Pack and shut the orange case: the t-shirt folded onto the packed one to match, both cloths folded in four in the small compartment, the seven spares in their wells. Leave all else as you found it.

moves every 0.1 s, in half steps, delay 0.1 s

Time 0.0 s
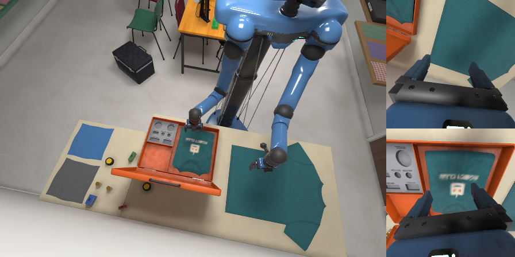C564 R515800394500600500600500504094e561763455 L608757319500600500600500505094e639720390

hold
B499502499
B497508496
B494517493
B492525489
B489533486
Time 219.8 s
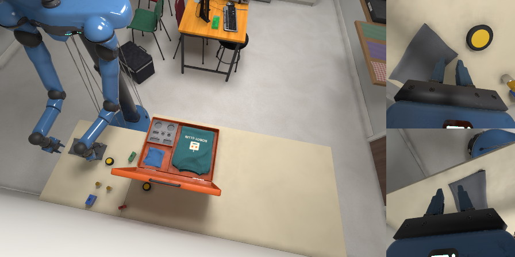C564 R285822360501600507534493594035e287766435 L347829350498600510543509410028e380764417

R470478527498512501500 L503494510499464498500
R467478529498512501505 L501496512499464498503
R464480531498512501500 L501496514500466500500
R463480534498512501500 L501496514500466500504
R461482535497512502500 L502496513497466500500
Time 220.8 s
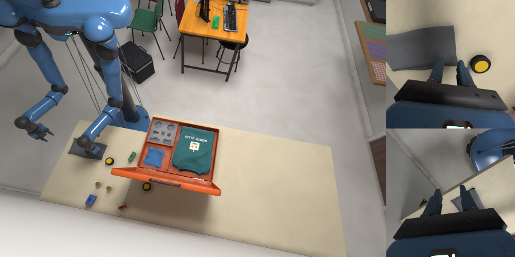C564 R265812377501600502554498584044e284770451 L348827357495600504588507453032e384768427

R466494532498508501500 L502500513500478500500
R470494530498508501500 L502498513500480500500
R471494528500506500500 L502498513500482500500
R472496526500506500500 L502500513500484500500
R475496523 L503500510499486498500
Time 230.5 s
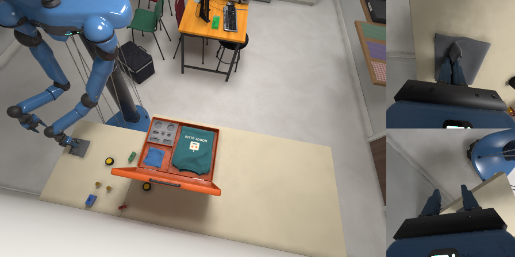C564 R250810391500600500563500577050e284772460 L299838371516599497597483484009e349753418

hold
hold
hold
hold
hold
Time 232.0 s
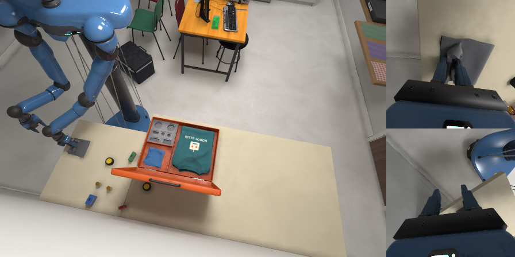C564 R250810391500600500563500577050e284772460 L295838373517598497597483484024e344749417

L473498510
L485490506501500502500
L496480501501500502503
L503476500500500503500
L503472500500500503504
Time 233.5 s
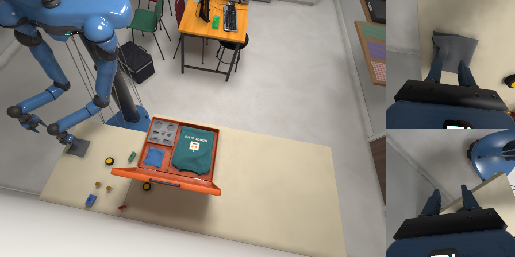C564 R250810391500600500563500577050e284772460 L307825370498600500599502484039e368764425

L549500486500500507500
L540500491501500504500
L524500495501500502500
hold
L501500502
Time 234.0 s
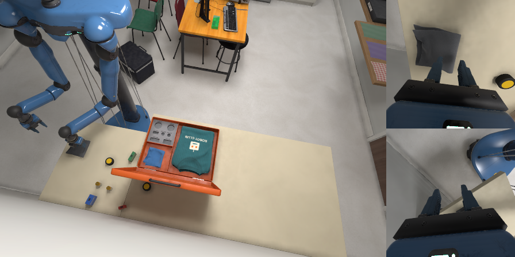C564 R250810391500600500563500577050e284772460 L317825368493600501598507484039e374767428

hold
L500502500
L500510500
L500518500
L500530500
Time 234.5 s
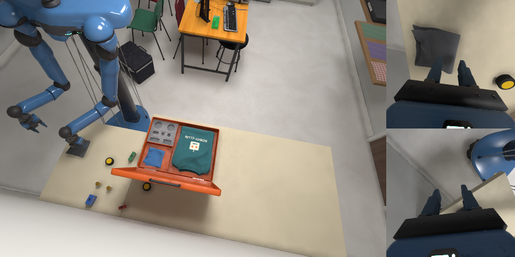C564 R250810391500600500563500577050e284772460 L317827368493600501598507484039e374767428

L500540500
L498542501
L498540501
L498534501
L500524500
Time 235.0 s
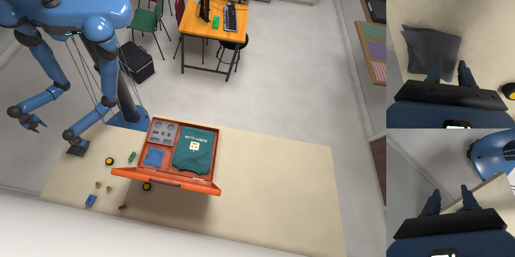C564 R250810391500600500563500577050e284772460 L317837368493600501598507484039e373766427

L500510500
L500502500
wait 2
L501500502
L500502500
L500504500
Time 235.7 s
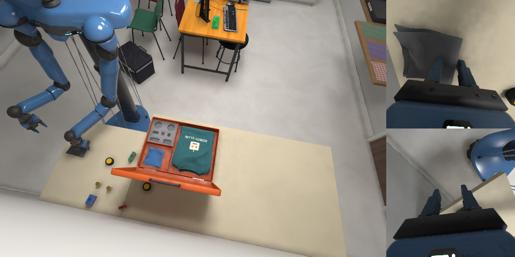C564 R250810391500600500563500577050e284772460 L317840368493600501598507484039e373766427

L500506500
L500506500
L498504501
L498504501
L500506500
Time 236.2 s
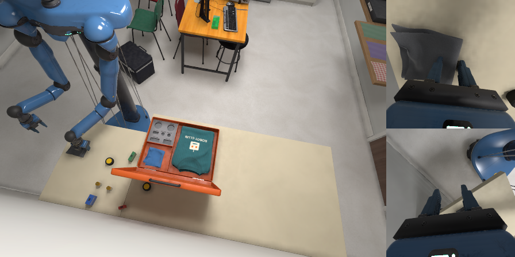C564 R250810391500600500563500577050e284772460 L317841368493600501598507484038e373766426

L500506500500500500496
L498506501
L498506501500500500493
L498506501
L498506501500500500494
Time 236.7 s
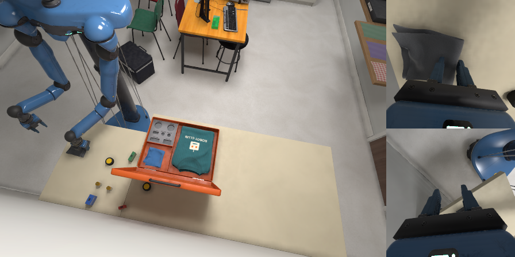C564 R250810391500600500563500577050e284772460 L317841368493600501598507484032e372766426

L497506502
L498506501500500500496
L498506501
L500506503502500499496
L498506501
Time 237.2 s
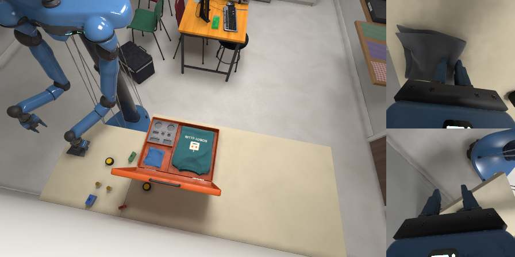C564 R250810391500600500563500577050e284772460 L316841368492600501598508483019e372766426

L500506503500500497496
L500508503
L497508502500500500492
L492506503500500500492
L492506503
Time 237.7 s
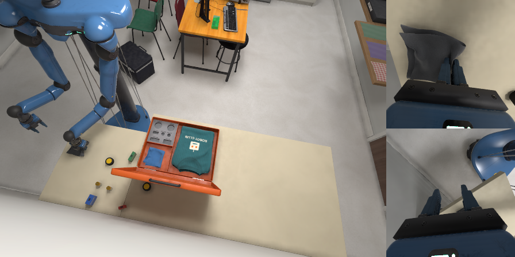C564 R250810391500600500563500577050e284772460 L315841368493600501598508483008e371765426

hold
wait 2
L501508502
hold
hold
L503496500
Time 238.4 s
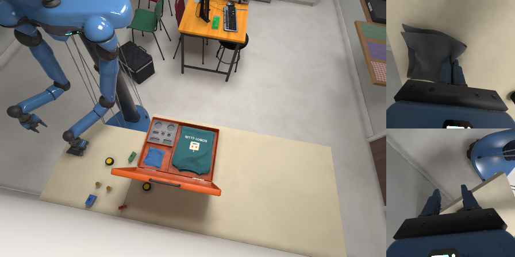C564 R250810391500600500563500577050e284772460 L314841368493600501598507483007e371765425

L506484501
L506476501500498500495
L507474500
L510472500
L510470500502500499500
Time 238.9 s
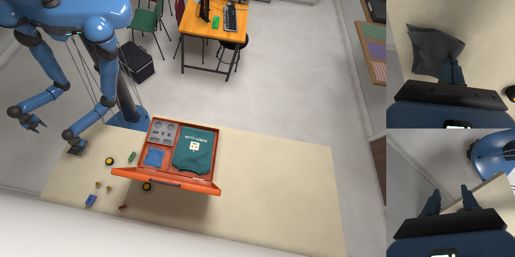C564 R250810391500600500563500577050e284772460 L316835368493600501598507484005e373766427

L510468497
L510466497
L513466498
L516464498497500500500
L522458499496500501500
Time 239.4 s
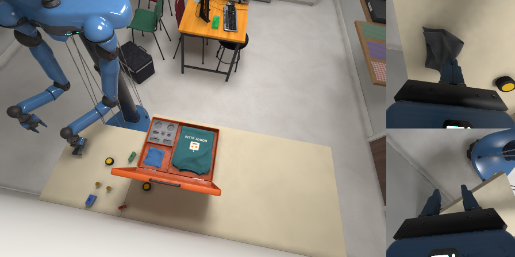C564 R250810391500600500563500577050e284772460 L319827368493600501598507484004e374767428

L524454500494500502500
L528452497494498502500
L532450496496498501500
L538448497496500501500
L540450498494500502500
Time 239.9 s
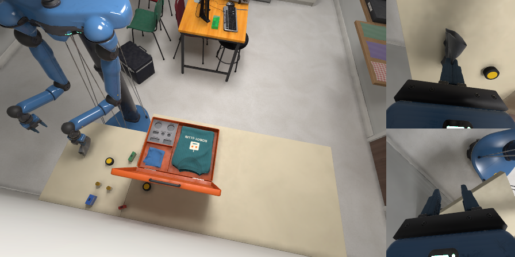C564 R250810391500600500563500577050e284772460 L328812367491599495598508484004e380769433

L543452498494500502500
L548456498494500502500
L552466497494500502500
L556474496493500500500
L561478495494500499500
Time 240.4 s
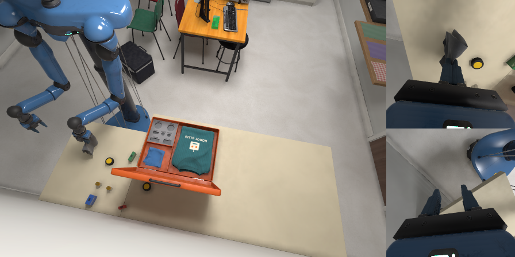C564 R250810391500600500563500577050e284772460 L341801367489599489598509484004e386771437

L565482495494500499500
L571484495494498499500
L574484496494498499500
L575486495496500498500
L577488494496500498500
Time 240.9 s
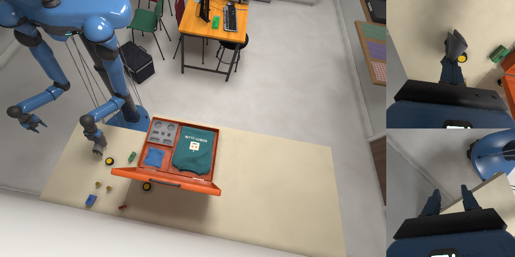C564 R250810391500600500563500577050e284772460 L361796365489598484598508483004e392772443

L579490492494500499500
L576490492494500499500
L574492493496498498500
L572496494496498498500
L567498493
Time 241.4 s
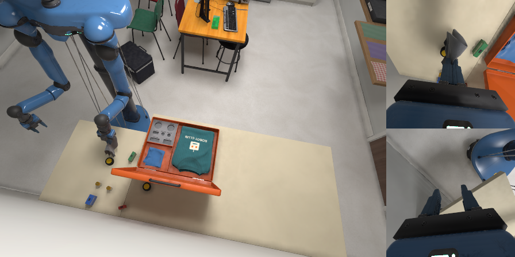C564 R250810391500600500563500577050e284772460 L382794363490597480598507484004e394772447

L562500494497500500500
L558500495
L555502494
L552504494
L548504495500500500500
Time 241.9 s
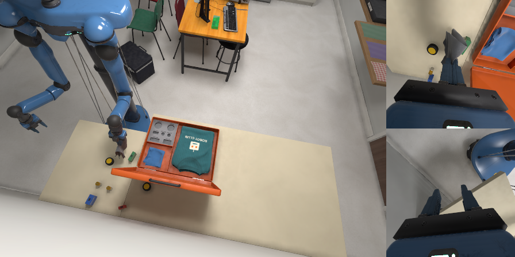C564 R250810391500600500563500577050e284772460 L397795362489597478598507483004e395772447

L544504495
L542506497
L539506496
L536504496501500502500
L535504497
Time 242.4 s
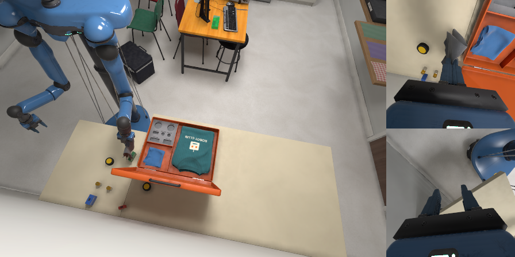C564 R250810391500600500563500577050e284772460 L409796361489597479598508483004e397772443

L532506496
L528506497
L526506498
L526504498
L523504498
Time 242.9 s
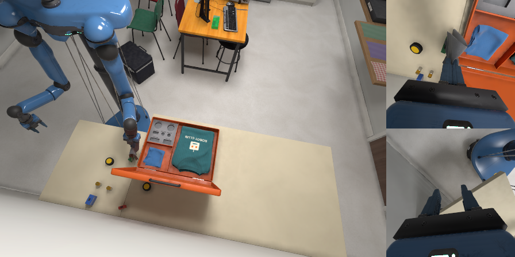C564 R250810391500600500563500577050e284772460 L417798360488597479598508483004e398772442

L513502498
L504500499
hold
hold
hold
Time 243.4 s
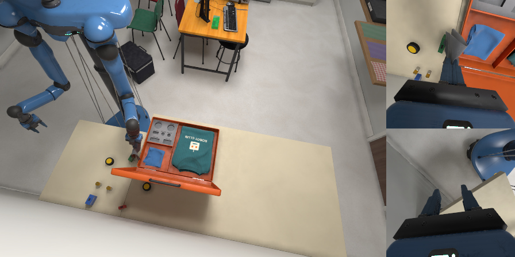C564 R250810391500600500563500577050e284772460 L419798360489597479598508483004e399772441

hold
hold
hold
hold
hold
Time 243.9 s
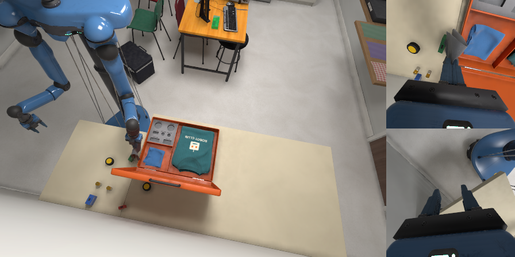C564 R250810391500600500563500577050e284772460 L419798360489597479598508483004e399772441

hold
hold
hold
hold
hold
L504506499501500502500
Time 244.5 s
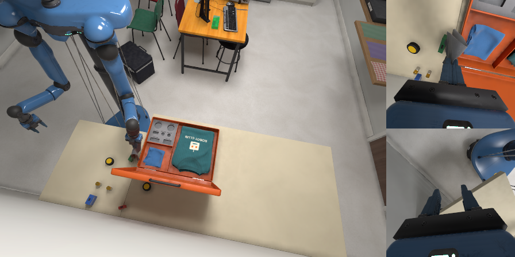C564 R250810391500600500563500577050e284772460 L419798360489597479598508483004e399772441

L506512498503500500500
L509514499503500500500
L509514499504500502500
L510514500
L512516499503500500500
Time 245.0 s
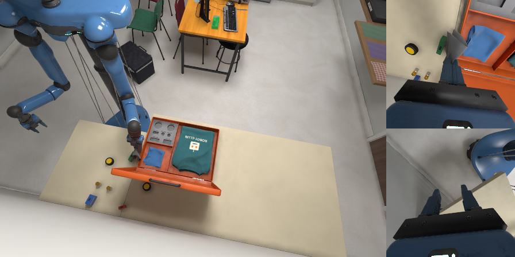C564 R250810391500600500563500577050e284772460 L421802359487597482598510484004e400772440

L513516498504500502500
L516516498504500502500
L518518497506502501500
L520518498507502503500
L525518497505500504500
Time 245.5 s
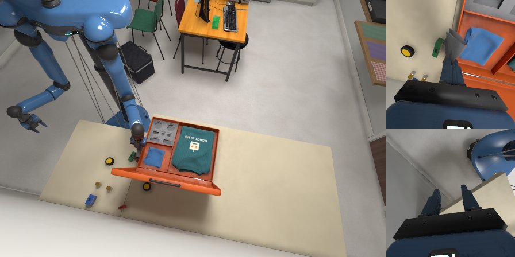C564 R250810391500600500563500577050e284772460 L425807359485598486598512483004e402771436

L526518496505500504500
L529518496505500504500
L534518495505500504500
L535518494507500503500
L535520494507500503500
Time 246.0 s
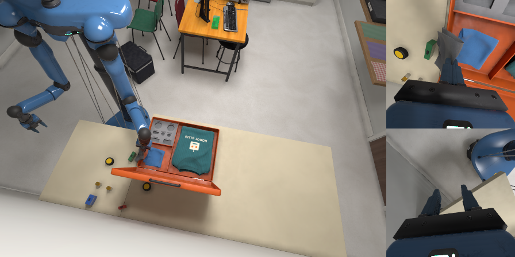C564 R250810391500600500563500577050e284772460 L434812358482598491597517484004e407769430

L534522495508500504500
L534524495508502504500
L534524495507502503500
L534524495507500503500
L531522495505500504500
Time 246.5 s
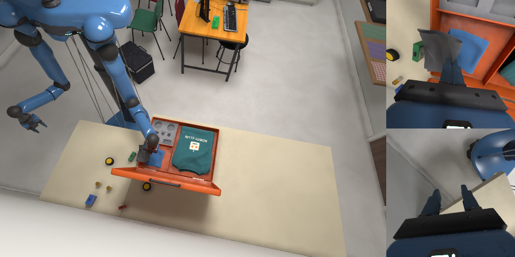C564 R250810391500600500563500577050e284772460 L443819356478598498596521484004e413766423

L529522496505500504500
L528524497504500502500
L525524497503500500500
L522522496
L520520498501500502500
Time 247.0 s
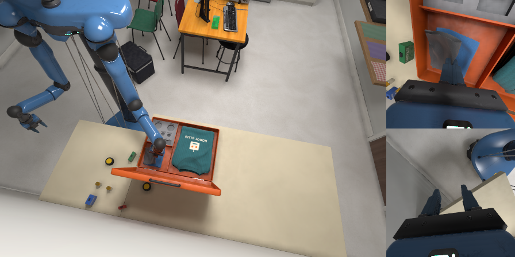C564 R250810391500600500563500577050e284772460 L451826355476597503596524485004e419762418

L518518497
L516516498
L516516498502500499500
L513516498
L513512498
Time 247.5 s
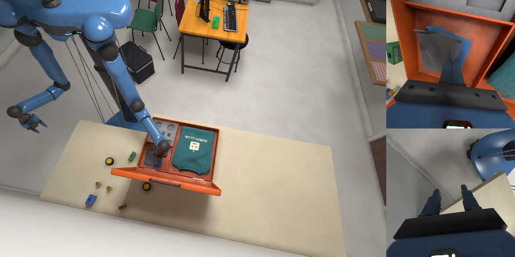C564 R250810391500600500563500577050e284772460 L456831354475597504596525485004e423760414

L512512499
L509512499501500502500
L509510499
hold
hold
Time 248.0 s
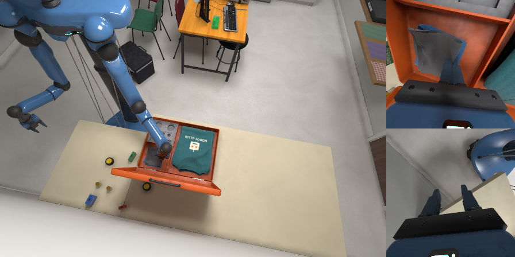C564 R250810391500600500563500577050e284772460 L458834354474597504595526485004e426757412

hold
L498500501500502500518
hold
L500500500500500500500
hold
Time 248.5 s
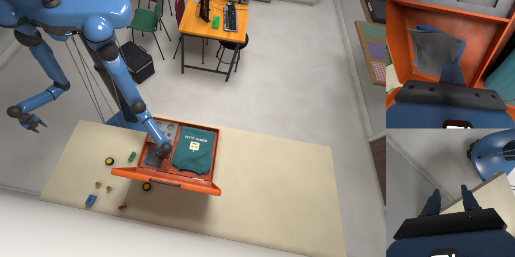C564 R250810391500600500563500577050e284772460 L458834354475597505595526485017e426757412

hold
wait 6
L504498499
L510498497
L513496498
L513496498
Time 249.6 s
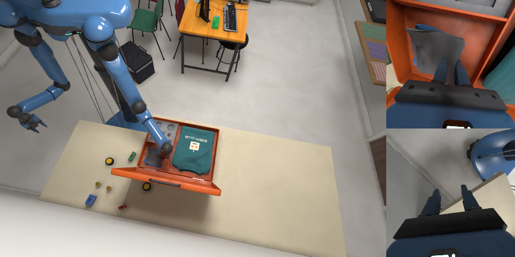C564 R250810391500600500563500577050e284772460 L460834353475597504595526485022e427756411

L513498501
L512496499
L509488499499500498500
L504480499498500497503
L500474503498500494500
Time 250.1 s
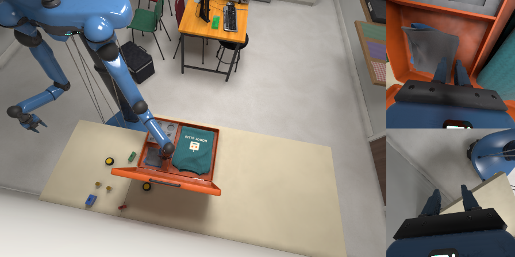C564 R250810391500600500563500577050e284772460 L463832353475597504596525485022e428755410

L497468502497500492506
L495464504497500492500
L495460506497500492504
L493456507495500489500
L487456509493502488503
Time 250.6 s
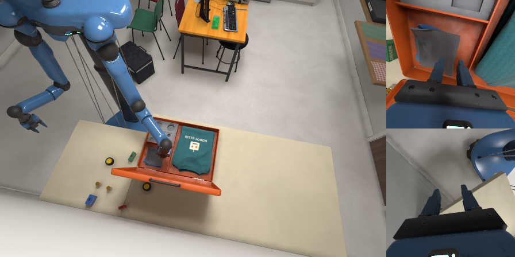C564 R250810391500600500563500577050e284772460 L462822354483599501597517484032e422761417

L477458516493504488500
L468460524492506489500
L463464527493506490500
L460470529493506490504
L461476528494506492500
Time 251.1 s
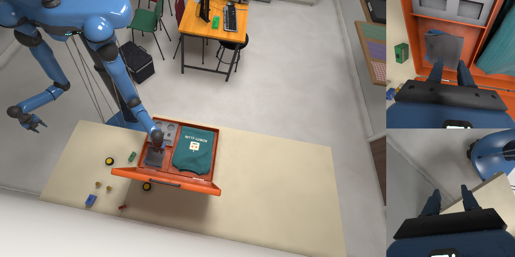C564 R250810391500600500563500577050e284772460 L454811359494600494598504479039e411768429

L466482525495504494500
L470486520496502495500
L475490516498502497500
L485494511499502498500
hold
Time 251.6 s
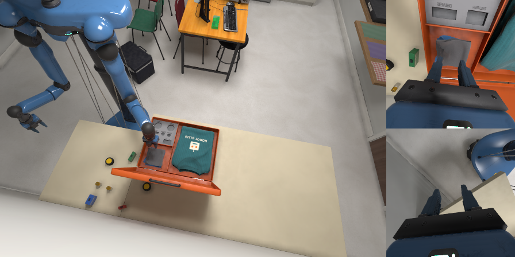C564 R250810391500600500563500577050e284772460 L446806365500599490597498476039e405771436

hold
hold
hold
L485500496502502499500
L468500494
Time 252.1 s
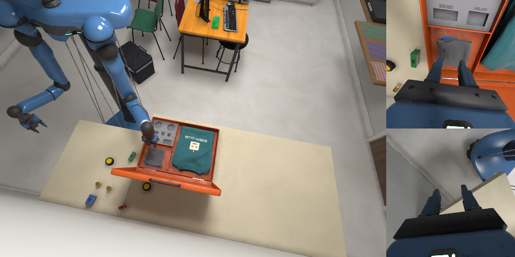C564 R250810391500600500563500577050e284772460 L445806365500599490597498476039e404771436

L457502492502502499500
L450506489503504500500
L442508485503504500500
L435512483503504500500
L433518482503506500500
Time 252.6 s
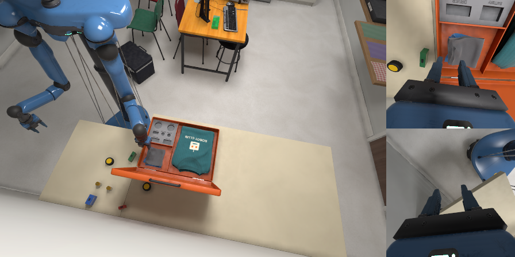C564 R250810391500600500563500577050e284772460 L432808362500600492596497473039e401771437

L433524482504508499500
L435528483504508499500
L441530481504506502500
L453532482504506502500
L462532485503506500500
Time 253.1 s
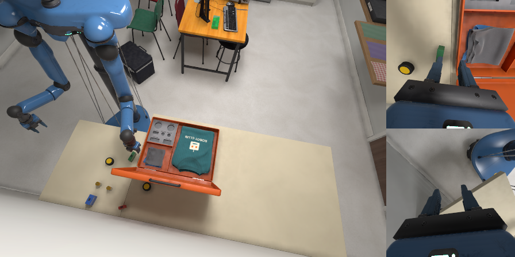C564 R250810391500600500563500577050e284772460 L414816357500600497594499467039e398771435

L471534487503504500500
L477538489503504500500
L483534493503504500500
L489528495503502500500
L493516497
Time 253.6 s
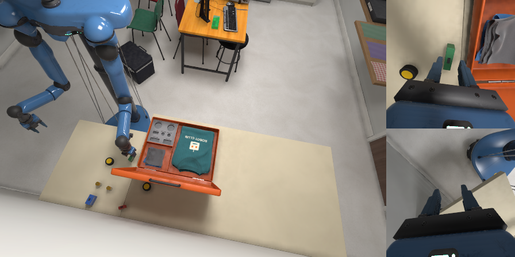C564 R250810391500600500563500577050e284772460 L407825354500600500593500463039e397770433

hold
hold
hold
L502516499
L500534497
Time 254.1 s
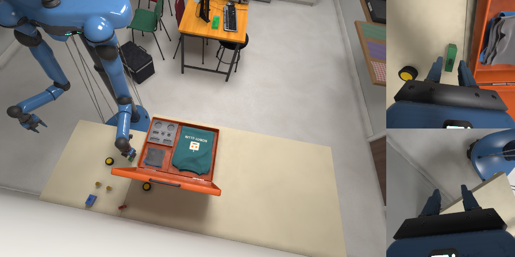C564 R250810391500600500563500577050e284772460 L407828353500600500593500463039e397770433

L498540497
L498534497498500501500
L499520498
hold
hold
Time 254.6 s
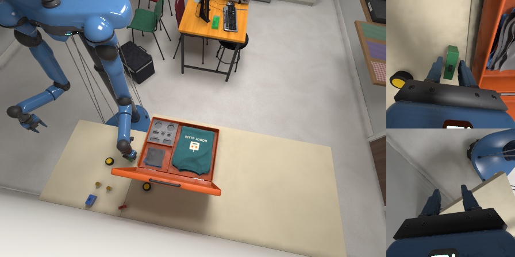C564 R250810391500600500563500577050e284772460 L407835353500600500593500463039e397770432

hold
L500500500500500500461
hold
hold
hold
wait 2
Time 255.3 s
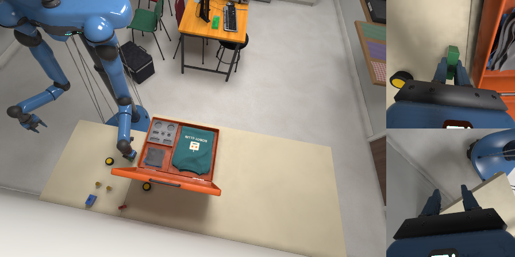C564 R250810391500600500563500577050e284772460 L407835353500600500593500463021e397770432

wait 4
L501480502500502500500
L501462502500506500500
L500454503500506500500
L500454503500506500500
L501456504502508499500
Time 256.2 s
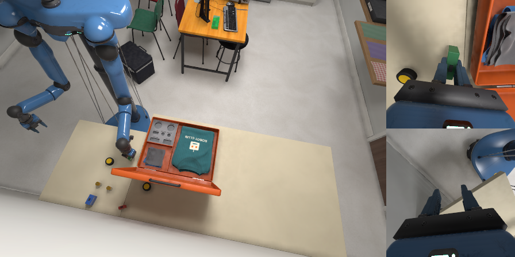C564 R250810391500600500563500577050e284772460 L407827353500600499591500459021e397770433

L501460504503510500500
L502470506501514502500
L506480508500518500500
L511484512500522500500
L515482517500524500500
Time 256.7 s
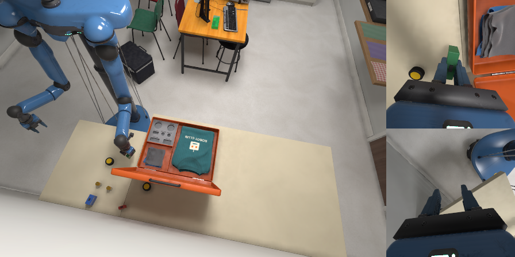C564 R250810391500600500563500577050e284772460 L408819355500600500585500447021e397771434

L521484522500528500500
L529486526500530500500
L536486529500530500500
L541486532500532500500
L544490537502534499500
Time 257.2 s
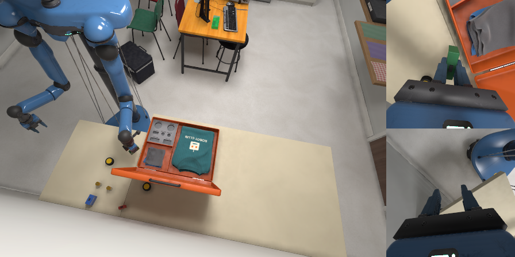C564 R250810391500600500563500577050e284772460 L415815362499600500567500426021e398771439

L548492539500534497500
L547494540500534500500
L544496540500534500500
L544500540500534500500
L542502541500534500500
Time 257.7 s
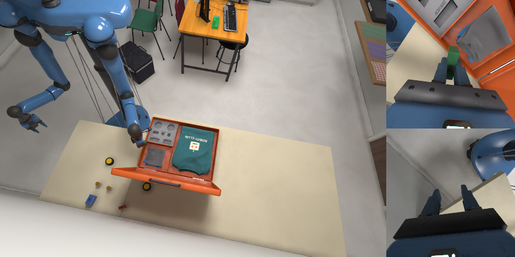C564 R250810391500600500563500577050e284772460 L428813373499600500539500408021e398772445

L543504543500532497500
L543508545500530497500
L541510542500528500500
L534512537500526500500
L527514530502524499500
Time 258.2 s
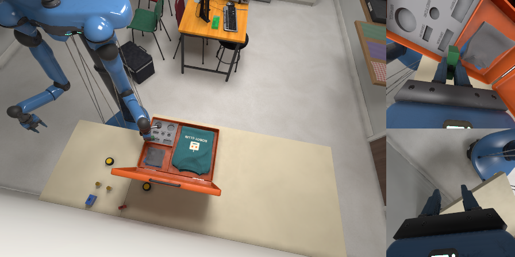C564 R250810391500600500563500577050e284772460 L438815383499600500514500401021e396772449

L521516522502522499500
L513514515500520500500
L509514509500518500500
L504520505499514498500
L501526502499512498500
